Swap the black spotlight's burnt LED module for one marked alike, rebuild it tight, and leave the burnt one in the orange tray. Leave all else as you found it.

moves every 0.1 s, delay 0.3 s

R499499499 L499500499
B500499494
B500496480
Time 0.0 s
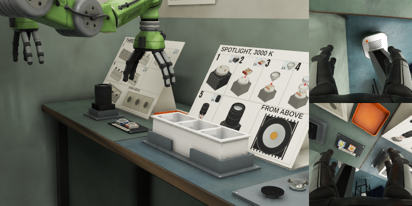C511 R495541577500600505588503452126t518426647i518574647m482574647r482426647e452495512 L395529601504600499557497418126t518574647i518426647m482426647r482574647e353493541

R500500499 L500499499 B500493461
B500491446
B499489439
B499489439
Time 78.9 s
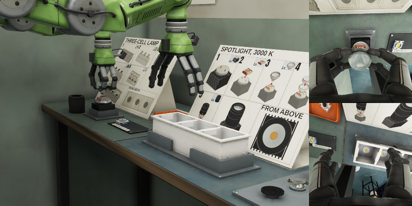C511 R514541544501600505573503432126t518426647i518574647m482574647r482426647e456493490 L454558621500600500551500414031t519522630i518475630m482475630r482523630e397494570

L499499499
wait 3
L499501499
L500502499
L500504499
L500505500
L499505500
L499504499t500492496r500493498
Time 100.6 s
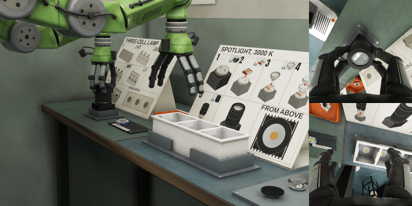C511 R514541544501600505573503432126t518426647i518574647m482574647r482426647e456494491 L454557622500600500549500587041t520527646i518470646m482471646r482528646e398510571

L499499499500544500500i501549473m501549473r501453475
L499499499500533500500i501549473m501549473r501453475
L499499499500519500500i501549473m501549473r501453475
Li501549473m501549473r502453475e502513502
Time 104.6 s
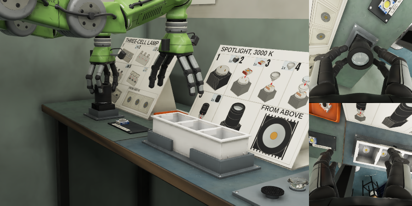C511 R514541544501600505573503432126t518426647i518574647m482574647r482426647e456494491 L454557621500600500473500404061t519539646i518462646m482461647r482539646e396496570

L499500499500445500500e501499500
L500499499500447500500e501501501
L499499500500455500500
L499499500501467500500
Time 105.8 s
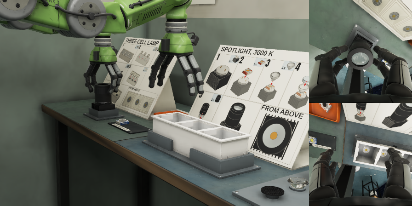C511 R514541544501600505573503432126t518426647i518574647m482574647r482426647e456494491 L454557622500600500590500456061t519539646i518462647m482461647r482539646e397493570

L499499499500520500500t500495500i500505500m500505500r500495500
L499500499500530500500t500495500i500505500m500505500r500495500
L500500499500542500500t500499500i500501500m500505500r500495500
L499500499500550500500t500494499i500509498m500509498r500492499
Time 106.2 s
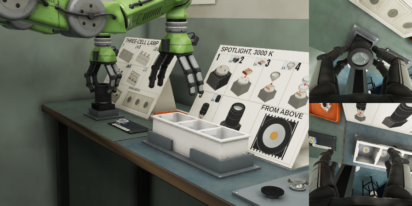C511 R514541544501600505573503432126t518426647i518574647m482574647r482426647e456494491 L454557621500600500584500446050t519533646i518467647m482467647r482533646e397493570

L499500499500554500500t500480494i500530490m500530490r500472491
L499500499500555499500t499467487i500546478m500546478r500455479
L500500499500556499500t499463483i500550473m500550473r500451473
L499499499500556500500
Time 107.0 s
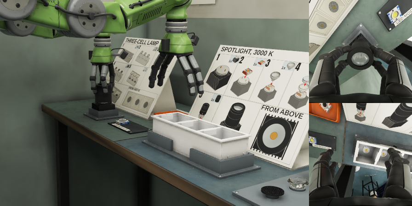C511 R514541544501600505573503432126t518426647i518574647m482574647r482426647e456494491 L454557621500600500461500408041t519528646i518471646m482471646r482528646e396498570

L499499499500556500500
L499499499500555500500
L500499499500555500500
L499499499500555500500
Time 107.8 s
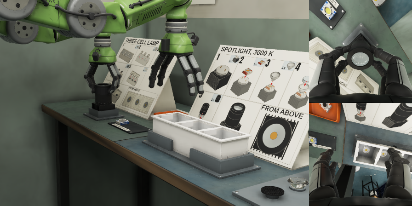C511 R514541544501600505573503432126t518426647i518574647m482574647r482426647e456494491 L454557622500600500408500538041t520528646i518471646m482471646r482528646e397504570

L499500499500555500500
L499500499500555500500
L499499499500555500500
L499500499500555500500
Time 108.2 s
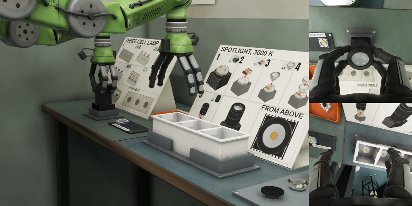C511 R514541544501600505573503432126t518426647i518574647m482574647r482426647e456494491 L454557622500600499462501592041t520528646i518471646m482471646r482528646e397507571

L499500499500555500500
L498500499500556500500
L498500499500555500500
L498500499500554500500
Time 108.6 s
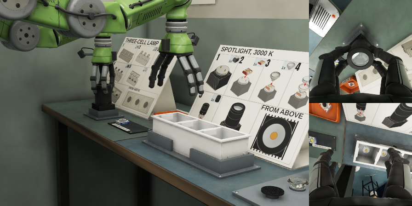C511 R514541544501600505573503432126t518426647i518574647m482574647r482426647e456494491 L454557622500600499538501593041t520528646i518471646m482471646r482528646e398509571

L499500499500545500500
L499500499500533500500
L499500499500518500500
hold
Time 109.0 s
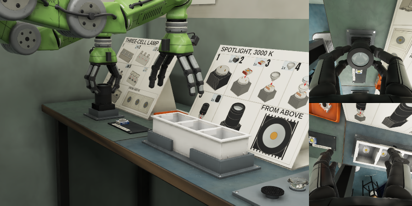C511 R514541544501600505573503432126t518426647i518574647m482574647r482426647e456494491 L454557621500600500591501540041t520528646i518471646m482471646r482528646e398512571

hold
hold
L499499499500499500500t499482494i501528491m501528491r501473491
L499499499500497500500t501500500i500501500m500501500r500499500
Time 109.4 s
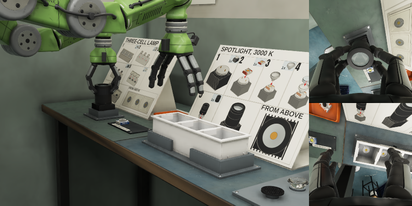C511 R514541544501600505573503432126t518426647i518574647m482574647r482426647e456494491 L454557621499600500598501519041t520528646i518471646m482471646r482528646e398512571

L499500499500494500500t500501500i500499500m500499500r500501500
L499500500500490500500t500501500i500499500m500499500r500501500
L499500500500481500500t499501500i500499500m500499500r500501500
L499500499500470500500t500502500i500498500m500498500r500501500
L499500499500457500500t499507500i500493500m500493500r500508500
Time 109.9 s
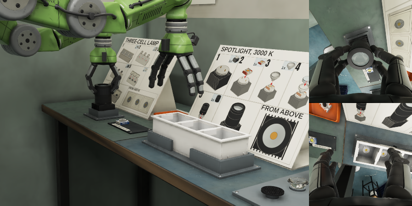C511 R514541544501600505573503432126t518426647i518574647m482574647r482426647e456494491 L454557621499600500597501525046t520530646i518469646m482469646r482531646e398512571

L499500500500449500500t499508500i500492500m500492500r500509500
L499499500501445500500i500494500m500495500r500508500
L499499499501444500500t499502500i500498500r500503500
L500499499500444500500r500500501
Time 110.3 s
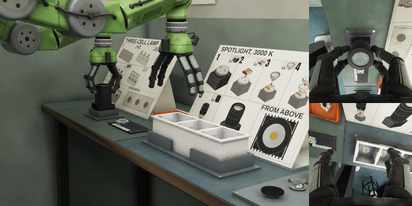C511 R514541544501600505573503432126t518426647i518574647m482574647r482426647e456494491 L454558621499600499575501566054t520535646i518465646m482465646r482534646e398510571

L500499499500444500500r500499500
L499499500500444500500
L499499499500444500500r500499500
L499499499500444500500
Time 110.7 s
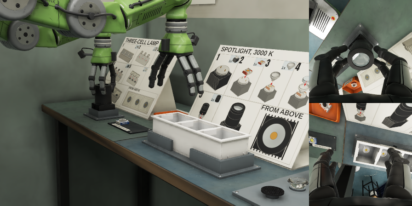C511 R514541544501600505573503432126t518426647i518574647m482574647r482426647e456494491 L454558621500600500515500599062t519539646i518461646m482462646r482540646e398507571

L500499499500445500500e500495500
L499499499500445500500t500500501
L499499500500444500500
L500499500500444500500
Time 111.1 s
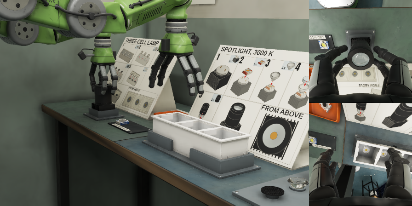C511 R514541544501600505573503432126t518426647i518574647m482574647r482426647e456494491 L454557621500600500433500574062t518539646i518461646m482462646r482539647e397503570

L499500499500445500500
L499499499501445500500
L499499499501444500500
L500499499500444500500
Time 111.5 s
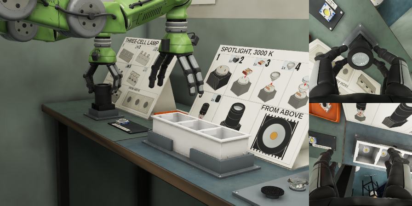C511 R514541544501600505573503432126t518426647i518574647m482574647r482426647e456494491 L454557622500600499400500504062t518539647i518461646m482462646r482538647e397500570

L500500499500444499500e500495501
L499499500500445499500
L499499500500444500500
L499499499500444500500
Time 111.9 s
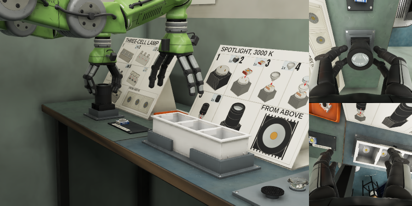C511 R514541544501600505573503432126t518426647i518574647m482574647r482426647e456494491 L454557621500600500427500432062t518539647i518461646m482462646r482538647e397497570

L499499499500444500500e501495500
L499500499500445500500e501500500
L500499500500444500500
L500499499500444500500
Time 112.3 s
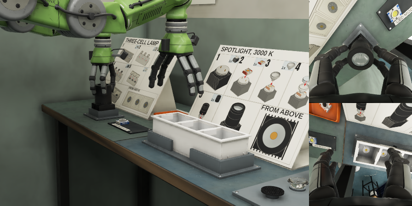C511 R514541544501600505573503432126t518426647i518574647m482574647r482426647e456494491 L454557622500600500487500401062t518539647i518461646m482462646r482538647e397494570

L499499499500446500500
L499500499500455500500
L499499499500467500500
L499499499500482500500
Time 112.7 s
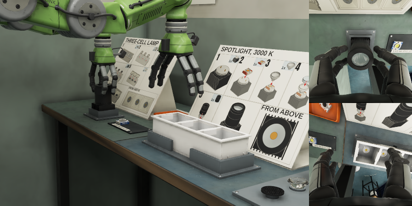C511 R514541544501600505573503432126t518426647i518574647m482574647r482426647e456494491 L454557621500600500569500427062t518539647i518461646m482462646r482538647e397492570

L500499499501493500500
hold
hold
L499499500500502500500t500497500i500503500m500503500r500497500
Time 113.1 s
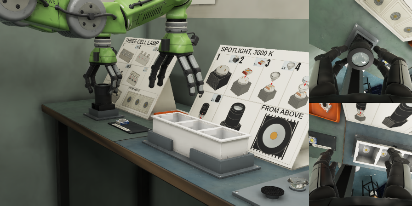C511 R514541544501600505573503432126t518426647i518574647m482574647r482426647e456494491 L454557621500600500592500460062t518539647i518461646m482462646r482538647e397490570

L499499500500503500500t500495500i500505500m500505500r500495500
L499499499500506500500t500495500r500495500
L499500499500510500500t500495500i500505500m500505500r500495500
L499500499500519500500t500495500i500505500m500505500r500495500
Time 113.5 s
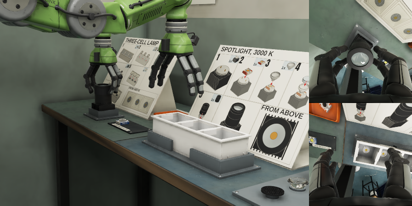C511 R514541544501600505573503432126t518426647i518574647m482574647r482426647e456494491 L454557621500600500591500459059t518538647i518462646m482463646r482537647e397490570

L499499500500530500500t500494500i500505500m500505500r500495500
L499499500500542500500t500499500i500505500m500505500r500495500
L499499499500551500500t500493498i500509498m500509498r500490498
L499499499500555500500t500478492i500529490m500529490r500470489
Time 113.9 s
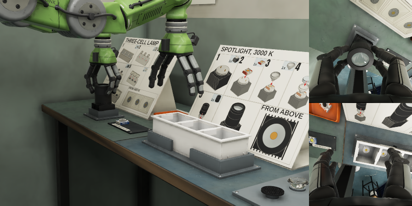C511 R514541544501600505573503432126t518426647i518574647m482574647r482426647e456494491 L454557621500600500581500442048t518532647i518467646m482468646r482532647e397491570

L500500499500557500500t500465485i500546478m500546478r500454477
L500499500500557500500t500463483i500550473m500550473r500450472
L499499499500556500500r500451473
L499499499500556500500
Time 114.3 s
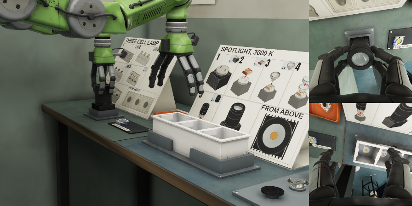C511 R514541544501600505573503432126t518426647i518574647m482574647r482426647e456494491 L454558621500600500524500403043t519529646i518470646m482470646r482529646e396494569

L499499499500556500500
L500499499500556500500t498465484r500452474
L500499499499555500500
L500499499499550500500
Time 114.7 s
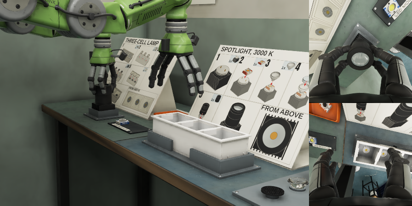C511 R514541544501600505573503432126t518426647i518574647m482574647r482426647e456494491 L454558622500600501447500415042t520528646i518470646m482472646r482528646e396497569

L499499499500543500500
L499499499500535500500
L499499498500528500500
L499499499500522500500
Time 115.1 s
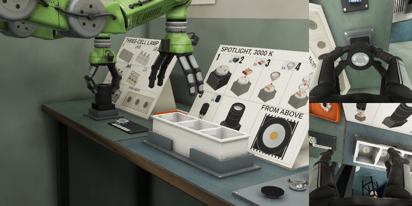C511 R514541544501600505573503432126t518426647i518574647m482574647r482426647e456494491 L454558622500600500404500473042t520528646i518470646m482472646r482528646e397499570

L499499499500519500500
L499499499500517500500
L499499498500517500500
L499499498500517500500
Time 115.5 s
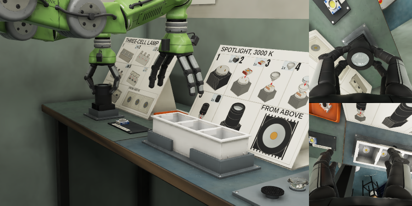C511 R514541544501600505573503432126t518426647i518574647m482574647r482426647e456494491 L454558622500600500401500511042t520528646i518470646m482471646r482528646e397501570

L499499499500517500500
L499499499500516500500
L499499498500516500500
L499499498500517500500
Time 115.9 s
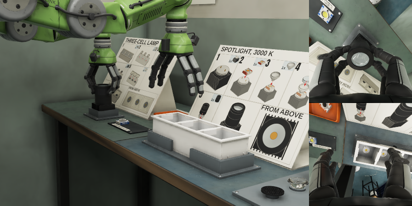C511 R514541544501600505573503432126t518426647i518574647m482574647r482426647e456494491 L454558622501600500406501535042t520528646i518470646m482471646r482528646e397502570

L499499499500518501500
L499499499500517501500
L499499498500517500500
L499499498500517500500i501550473m501548473r501452474
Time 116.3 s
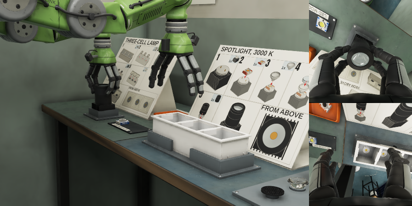C511 R514541544501600505573503432126t518426647i518574647m482574647r482426647e456494491 L454558622501600500417501556042t520528646i518470646m482472646r482528646e397502570

L499499498500518500500i501549474m501548474r501452474
L499499498500518500500i501549473m501548473r501452474
L498499499500518500500i501550473m501547474r501452474
L499499499500499500500i502549473m502547474r502452474
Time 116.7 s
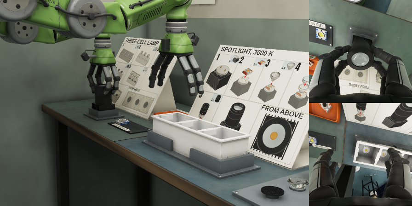C511 R514541544501600505573503432126t518426647i518574647m482574647r482426647e456494491 L454558622500600500432500573042t520528646i518470646m482472646r482528646e397503570

L499499499500494500500i502549473m502547474r502452473
Li502549474m502547474r502452474
Lt496466484i502548474m502547474r502452474
Li502549474m502547474r502452474
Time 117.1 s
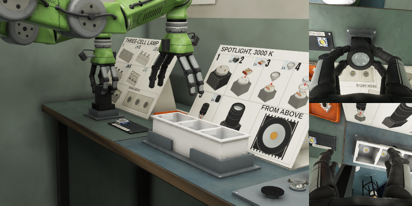C511 R514541544501600505573503432126t518426647i518574647m482574647r482426647e456494491 L454558622500600500437500577040t522527646i518471646m482472646r482528646e397503570

Li502549474m502547474r502453474
Lt498478492i502532488m502531488r502468488
Lt500496499i500506499m500506499r500494499
Lt500501500i500499500m500499500r500501500
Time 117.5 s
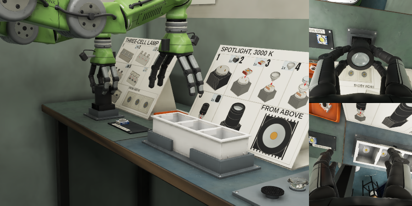C511 R514541544501600505573503432126t518426647i518574647m482574647r482426647e456494491 L454558622500600500437500578040t521527646i518471646m482472646r482528646e397503570

Lt500501500i500499500m500499500r500501500
Lt499502500i500499500m500499500r500501500
Lt499502500i500499500m500499500r500501500
Lt499508500i500493500m500493500r500507500
Lt498513500i500488500m500488500r500512500
Lt497511500i500488500m500488500r500512500
Lt498505500i500496500m500494500r500506500
Lm500499500r500501500
